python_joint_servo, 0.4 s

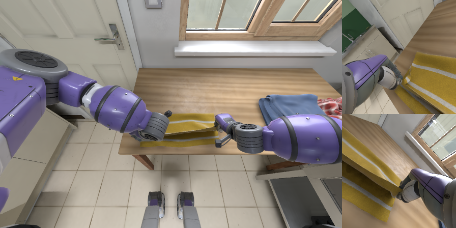R joints 91 66 -120 132 2 -65 93, 374 -226 846, 8 -11 -99, 99 10 7, 0, tips 12 47 123, 23 50 125, 2 47 126, -13 47 122. L joints 101 24 -124 122 56 -99 170, 340 128 845, -4 -2 -100, -46 -89 3, 0, tips 14 -48 121, 20 -58 125, 4 -50 123, -12 -51 121. Torso joints 477. Base. Head 0 57. Camera 133 0 1353, 54 0 -84, 0 -100 0
right.servo_j([1.584, 1.152, -2.093, 2.303, 0.028, -1.127, 1.618])
right.gripper.move(0.000)
right.move_thumb(0.012, 0.047, 0.123)
right.move_index(0.023, 0.050, 0.125)
right.move_middle(0.002, 0.047, 0.126)
right.move_ring(-0.013, 0.047, 0.122)
left.servo_j([1.759, 0.412, -2.157, 2.121, 0.978, -1.729, 2.970])
left.gripper.move(0.000)
left.move_thumb(0.014, -0.048, 0.121)
left.move_index(0.020, -0.058, 0.125)
left.move_middle(0.004, -0.050, 0.123)
left.move_ring(-0.012, -0.051, 0.121)
torso.move(0.477)
base.move(0.000, 0.000, 0.000)
head.move(0.001, 0.999)

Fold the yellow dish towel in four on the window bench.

right.servo_j([1.559, 1.170, -2.108, 2.296, -0.008, -1.083, 1.631])
right.gripper.move(0.001)
right.move_thumb(0.018, 0.072, 0.110)
right.move_index(0.018, 0.030, 0.116)
right.move_middle(0.005, 0.038, 0.121)
left.servo_j([1.700, 0.430, -2.153, 2.153, 0.891, -1.755, 2.976])
left.move_thumb(0.018, -0.067, 0.111)
left.move_index(0.020, -0.040, 0.118)
left.move_middle(0.004, -0.048, 0.121)
left.move_ring(-0.012, -0.050, 0.121)
